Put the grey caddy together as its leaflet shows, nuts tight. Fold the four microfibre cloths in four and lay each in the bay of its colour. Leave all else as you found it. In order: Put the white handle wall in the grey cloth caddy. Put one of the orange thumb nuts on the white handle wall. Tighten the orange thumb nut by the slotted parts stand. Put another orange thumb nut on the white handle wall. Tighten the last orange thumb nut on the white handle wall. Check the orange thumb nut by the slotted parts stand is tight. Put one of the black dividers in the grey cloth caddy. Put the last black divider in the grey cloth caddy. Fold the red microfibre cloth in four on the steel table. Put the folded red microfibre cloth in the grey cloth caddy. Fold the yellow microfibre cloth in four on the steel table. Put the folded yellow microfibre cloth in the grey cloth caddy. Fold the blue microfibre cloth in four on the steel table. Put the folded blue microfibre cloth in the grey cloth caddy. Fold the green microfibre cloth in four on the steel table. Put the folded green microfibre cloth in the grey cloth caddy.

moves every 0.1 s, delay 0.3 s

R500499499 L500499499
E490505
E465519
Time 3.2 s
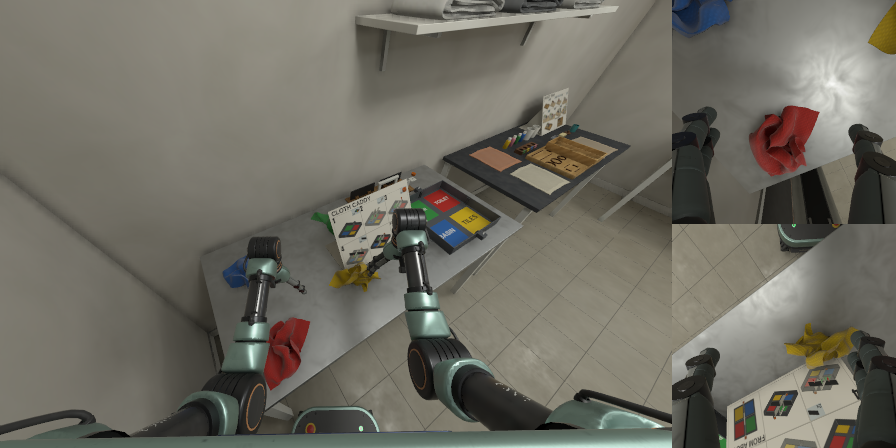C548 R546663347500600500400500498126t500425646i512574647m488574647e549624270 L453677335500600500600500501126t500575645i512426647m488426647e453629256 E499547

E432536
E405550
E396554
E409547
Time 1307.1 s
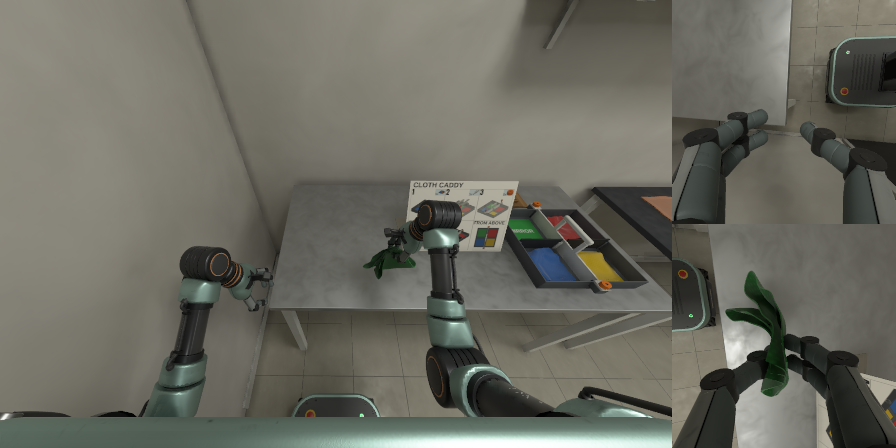C549 R546648350480595525501475597002t500488646i512506647m488508647e558627263 L448656318526595516499517401032t500525646i512476647m488476646e427632236 E500549

hold
hold
hold
hold
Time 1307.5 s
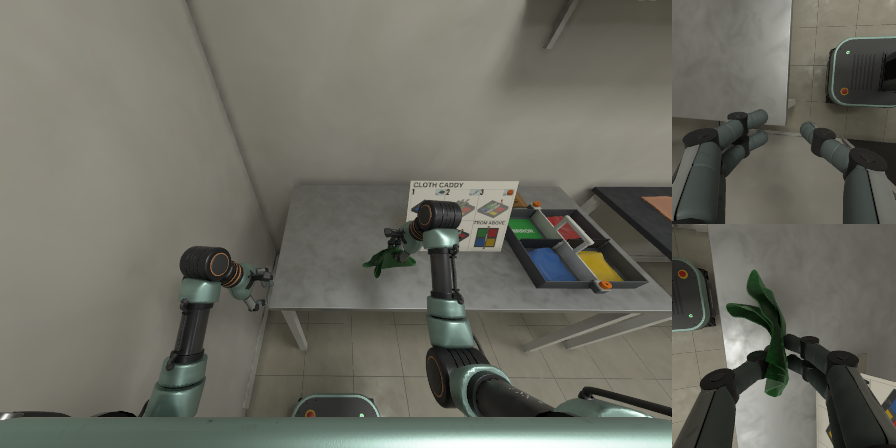C549 R546648350480595525501475597002t500488646i512506647m488508647e558627263 L448656318526595516499517401032t500525646i512476647m488476646e427632236 E500549

hold
hold
hold
hold
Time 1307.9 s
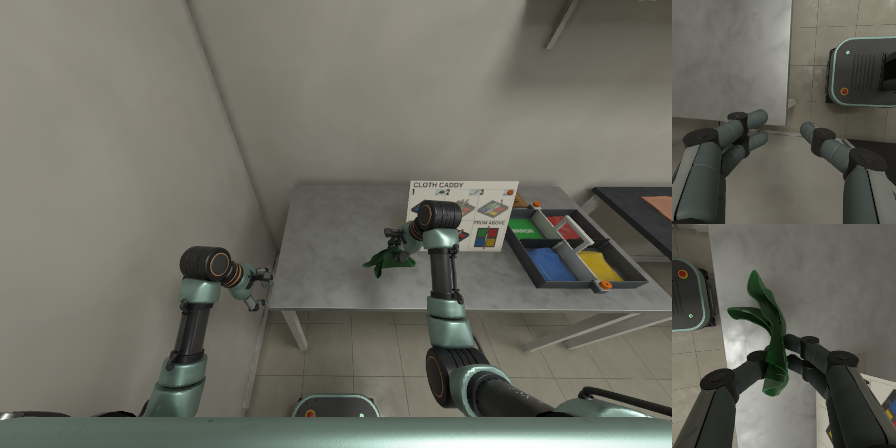C549 R546648350480595525501475597002t500488646i512506647m488508647e558627263 L448656318526595516499517401032t500525646i512476647m488476646e427632236 E500549

hold
hold
hold
hold
hold
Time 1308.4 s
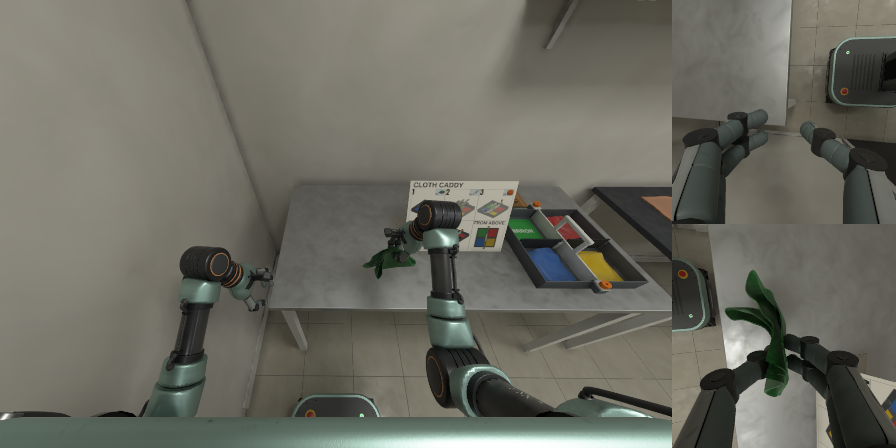C549 R546648350480595525501475597002t500488646i512506647m488508647e558627263 L448656318526595516499517401032t500525646i512476647m488476646e427632236 E500549

hold
hold
hold
hold
hold
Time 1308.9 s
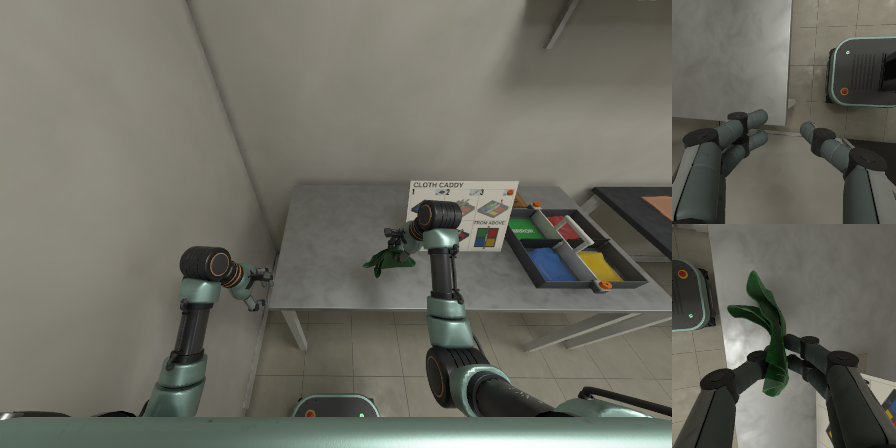C549 R546648350480595525501475597002t500488646i512506647m488508647e558627263 L448656318526595516499517401032t500525646i512476647m488476646e427632236 E500549

R505499498499504500500
R511500496499508500500
R517500495498512500500
R520500494498514501500
R521501494497515501500
R521501493497515500500
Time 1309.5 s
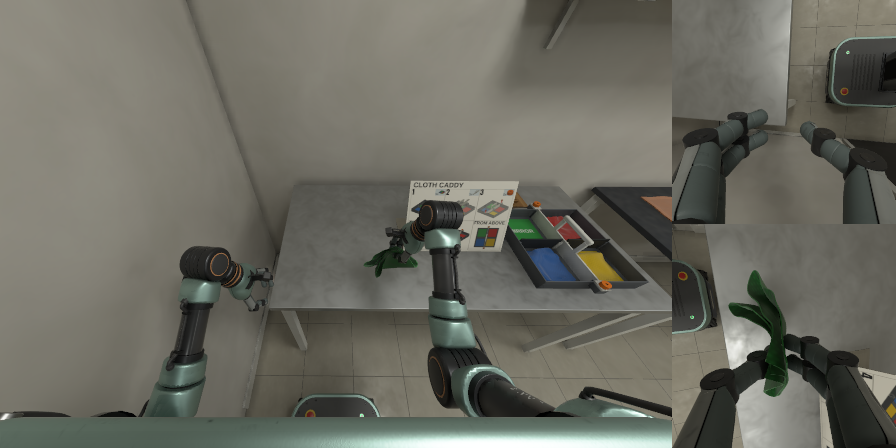C549 R549648349482595525508476597002t500488646i512506647m488508647e561627262 L448656318526595516499517401032t500525646i512476647m488476646e427632236 E500549

R521500494498515500500
R521500494498515500500
R521501494497515500500
R521501494497515500500
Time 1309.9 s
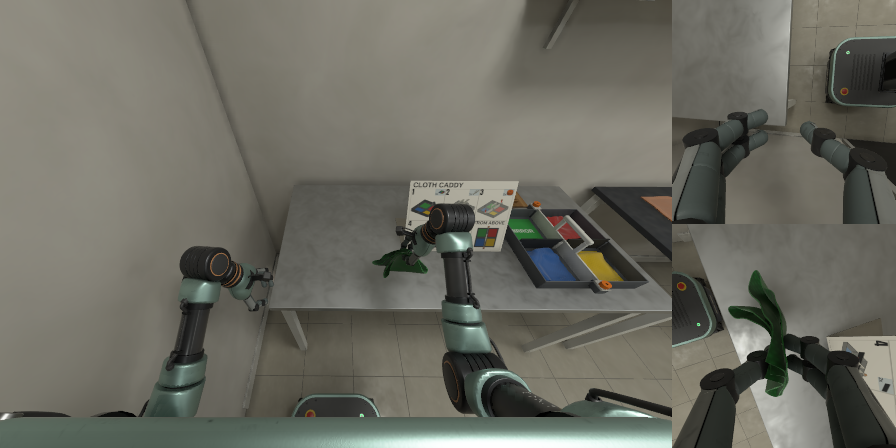C549 R557649347486596525528480594002t500488646i512506647m488508647e568628261 L448656318526595516499517401032t500525646i512476647m488476646e427632236 E500549

R521501494497515500500
R520501494498514500500
R520501494498514500500
R520500493497515501500
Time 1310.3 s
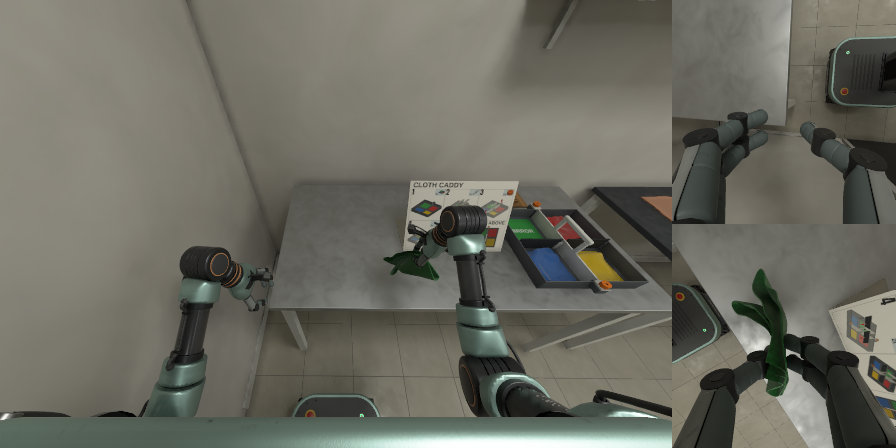C549 R566650345491597524548483586002t500488646i512506647m488508647e575627259 L448656318526595516499517401032t500525646i512476647m488476646e427632236 E500549

R520500488497515502500
R520500483496514504500
R519500480496514505500
R518499480497514505500
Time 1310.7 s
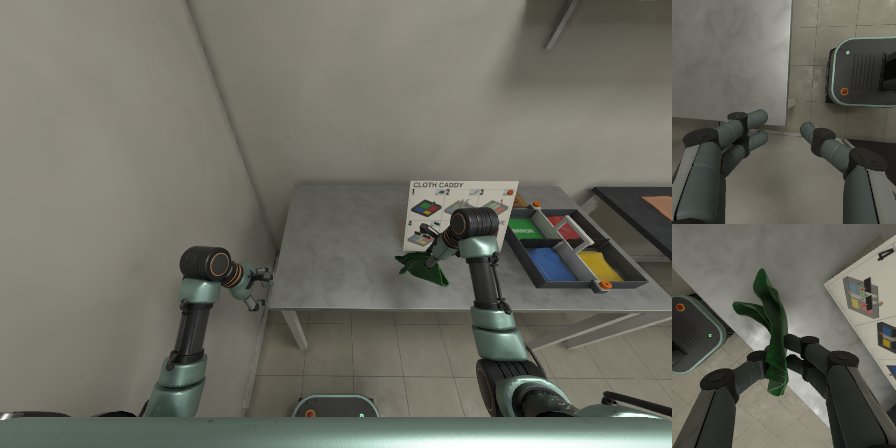C549 R574650343495598521565487575002t500488646i512506647m488508647e583625257 L448656319526595516499517401032t500525646i512476647m488476646e427632236 E500549

R518499480497514505500
R518499481496513505500
R518500481496513505500
R518500481496514505500
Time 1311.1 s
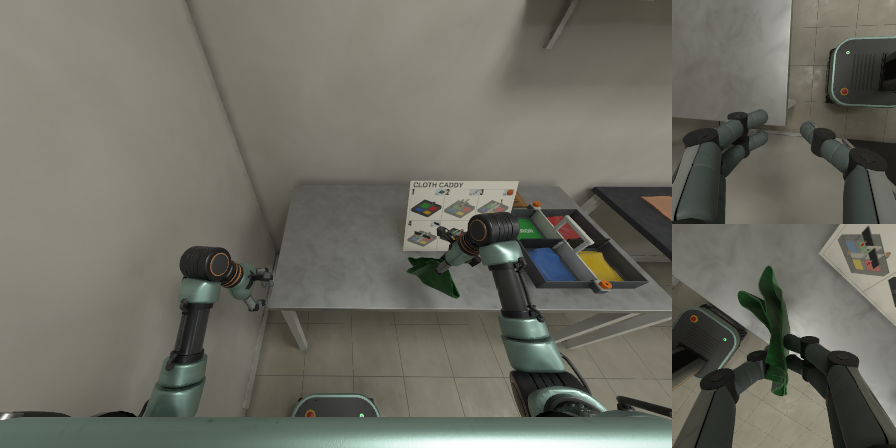C549 R582651335493598518579495561002t500488646i512507647m488508647e597621250 L448656319526595516499517401032t500525646i512476647m488476646e427632236 E500549

R518499481496514505500
R519499480496514505500
R518500480497514505500
R517500480497513504500
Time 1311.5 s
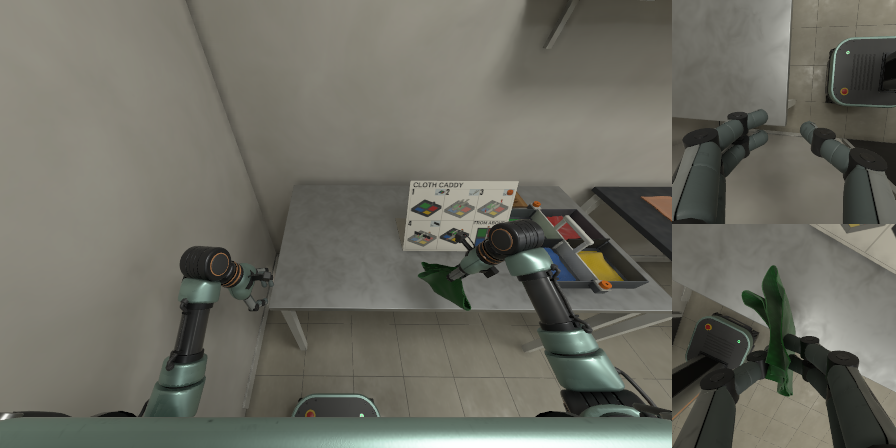C549 R589651327489598514589504544002t500488646i512507647m488508647e612613243 L448656319526595516499517401032t500525646i512476647m488476646e427632236 E500549

R515499483497511504500
R511499488497509503500
R506499493
hold
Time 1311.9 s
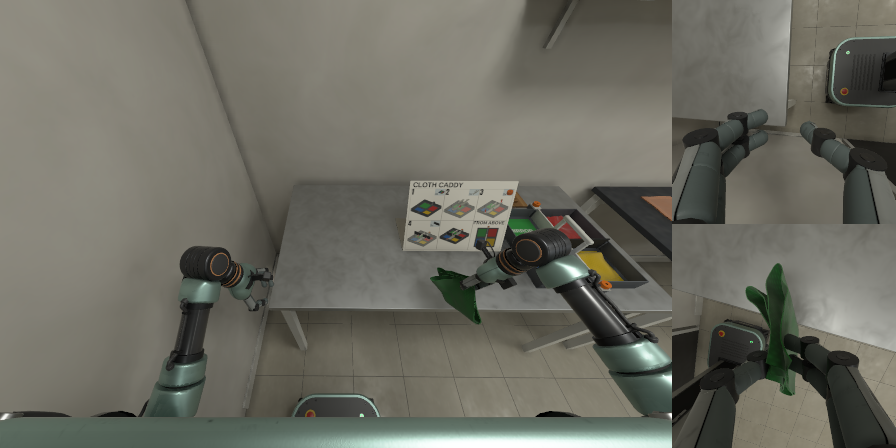C549 R596651321486598512595511528002t500488646i512507647m488508647e623601237 L448656319526595516499517401032t500525646i512476647m488476646e427632236 E500549

hold
hold
hold
hold
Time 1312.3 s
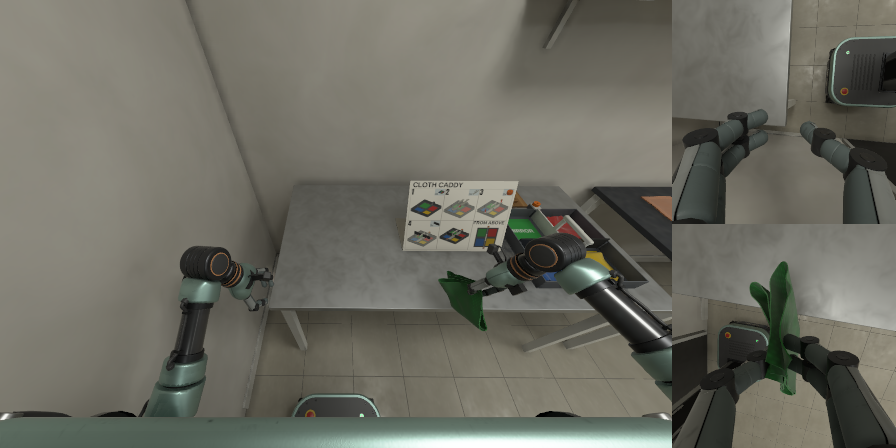C549 R599651318484598510597514520002t500488646i512507647m488508647e628593234 L448656319526595516499517401032t500525646i512476647m488476646e427632236 E500549

R499498498
hold
hold
hold
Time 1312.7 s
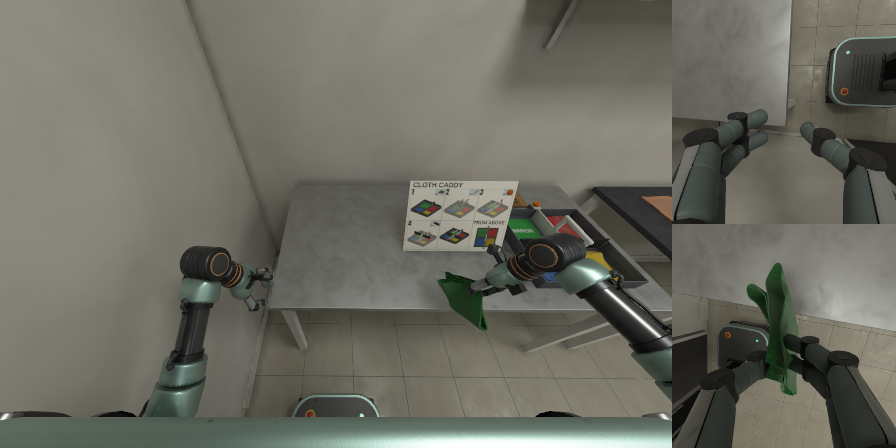C549 R599651318484598510597514520002t500488646i512507647m488508647e628593234 L448656319526595516499517401032t500525646i512476647m488476646e427632236 E500549

R499497499 L499498499
R499491499e500492500 L499492499e499493500
R499483499e500484500 L499484499e500484500
R499477499e500477500 L499477499e500478501
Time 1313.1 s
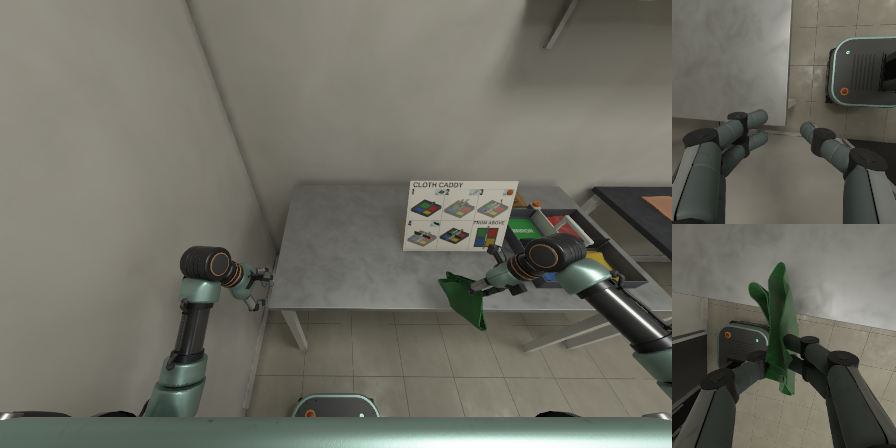C549 R599651317484598510597514520002t500488646i512507647m488508647e629593234 L448656319526595516499517401032t500525646i512476647m488476646e427632236 E500549

R499474498e501475500 L499475499e500477501
R499477498e500478500 L499477499e500478501
R499483499e497485500 L499483499e500481499
hold
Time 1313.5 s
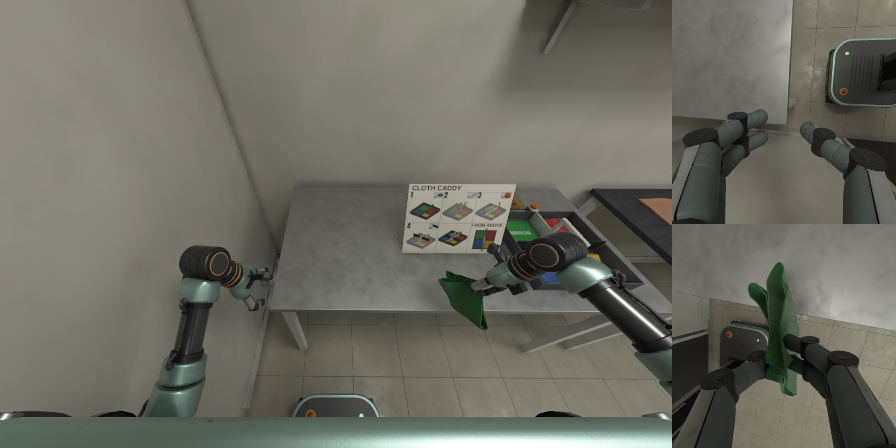C549 R599650317484598511597514520002t500488646i512507647m488508647e629590234 L448656319526595516499517401032t500525646i512476647m488476646e426631236 E500549

hold
hold
hold
hold
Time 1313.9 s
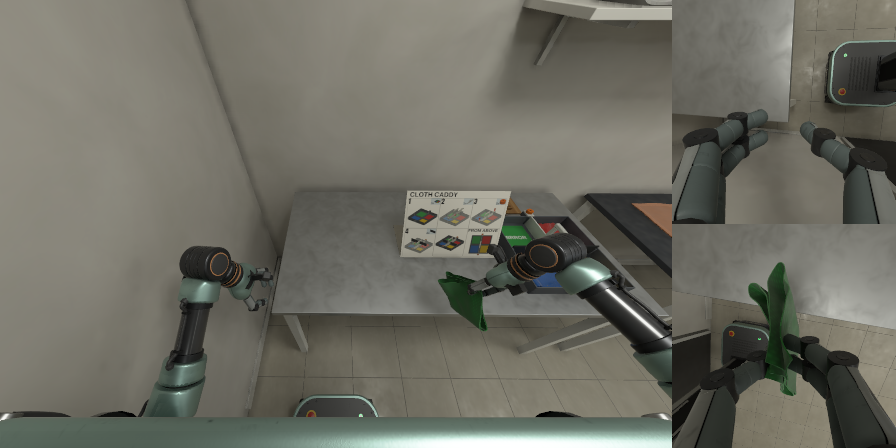C549 R599651317484598511597514520002t500488646i512507647m488508647e629593234 L448656319526595516499517402032t500525646i512476647m488476646e426632236 E500549

hold
B500496501
B499490502
B499481505
B499472507
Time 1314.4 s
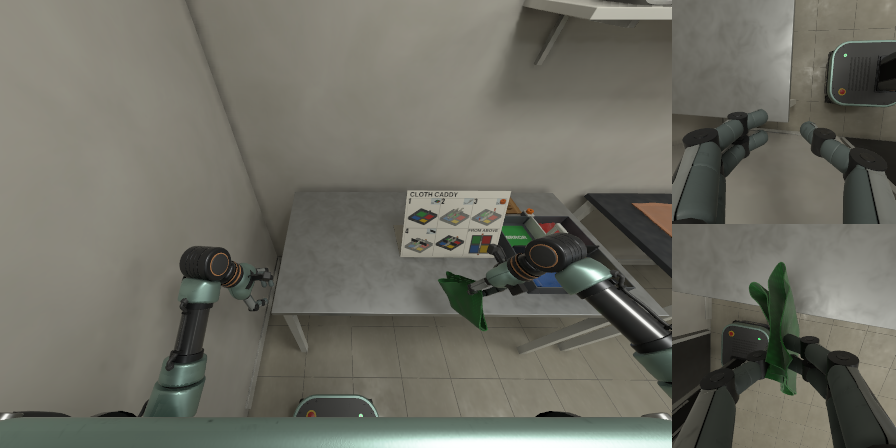C549 R599651317484598511597514520002t500488646i512507647m488508647e629593234 L448656319526595516499517401032t500525646i512476647m488476646e427632236 E500549

B499463508
R504501499500500501500 B498456509
B498449511
R501499499 B498443513
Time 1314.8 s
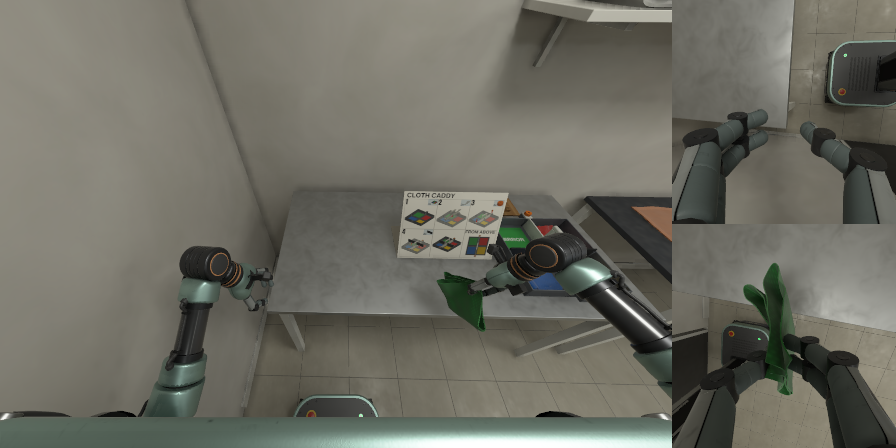C549 R599650317484598511597513520002t500488646i512507647m488508647e630593234 L448656319526595516499517401032t500525646i512476647m488476646e428632236 E500549

B497437515
B497434516
B497429517
B498427517
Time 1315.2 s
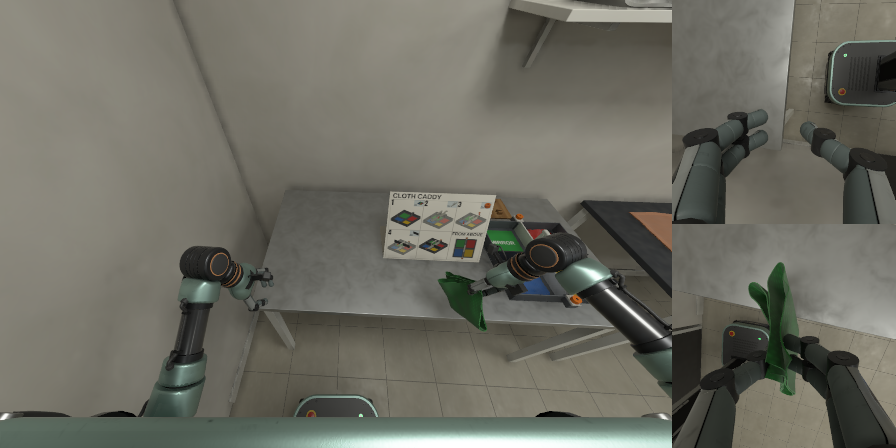C549 R599651317484598510597514520002t500488646i512507647m488508647e629593234 L448656319526595516499517401032t500525646i512476647m488476646e427632236 E500549

B498425517
B498424517
B497425517
B497427517
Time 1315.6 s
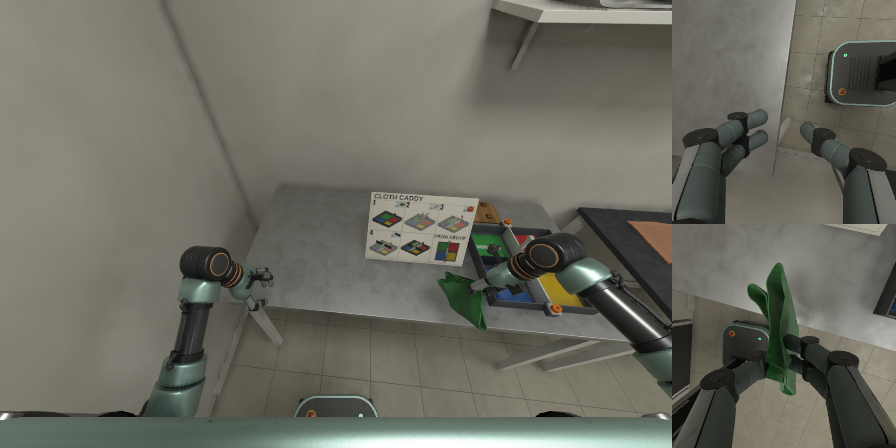C549 R599651318483598511597514520002t500488646i512506647m488508647e629593235 L448656319526595516499517401032t500525646i512476647m488476646e427632237 E500549

B497430516
B498432516
B498437514
B498441513
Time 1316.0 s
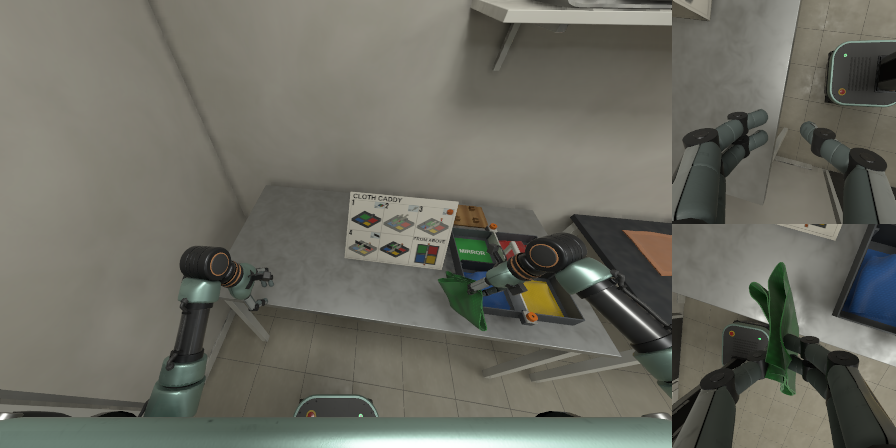C549 R599651317483598510597514520002t500488646i512506647m488508647e628593234 L448656319526595516499517401032t500525646i512476647m488476646e426632236 E500549

B498447512
B498456511
B498462509
B498470507
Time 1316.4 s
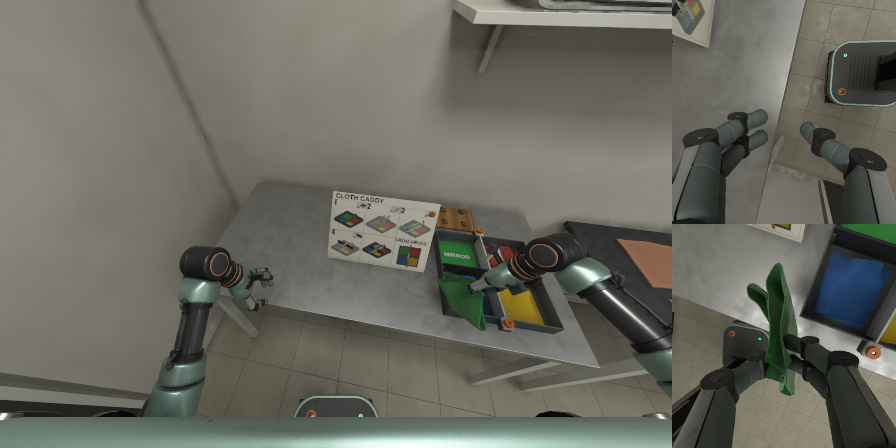C549 R598651317483598510597514520002t500488646i512506647m488508647e627593234 L447656319525595516499517401032t500525646i512476647m488476646e425632236 E500549

B499480505
B500488503
B501494502
B503490508
